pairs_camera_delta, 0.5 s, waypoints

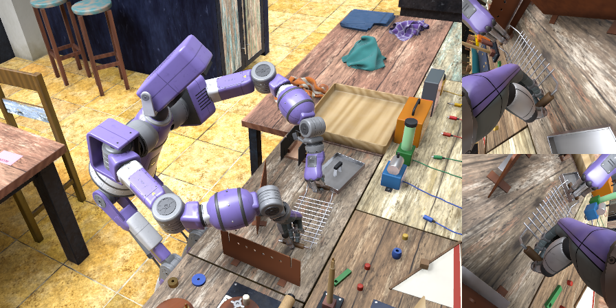R 194 279 1428, 27 93 25, 44 -35 83, 10, tips 15 33 124, 23 58 125, 6 59 125, -10 42 56. L 319 116 1633, 47 66 59, 39 -75 54, 9, tips 15 -33 124, 24 -57 126, 7 -59 126, -10 -43 56. Base. Camera 1153, -8 -80 -60

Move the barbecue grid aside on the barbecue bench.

R: position x=+21 y=+27 z=-6 rotation rx=-0.2 ry=+2.5 rz=+0.5 grip=-10 thumb thumb_x=+1 thumb_y=+14 thumb_z=-4 index index_x=-1 index_y=-7 index_z=-3 middle middle_x=+0 middle_y=-8 middle_z=-3 ring ring_x=+0 ring_y=-1 ring_z=+1 | L: position x=+31 y=+29 z=-11 rotation rx=-0.3 ry=+2.4 rz=+0.4 grip=-9 thumb thumb_x=+1 thumb_y=-15 thumb_z=-5 index index_x=-2 index_y=+6 index_z=-3 middle middle_x=-1 middle_y=+8 middle_z=-4 ring ring_x=+0 ring_y=+1 ring_z=+1 | base forward=+0 left=+0 turn_left=+0.0
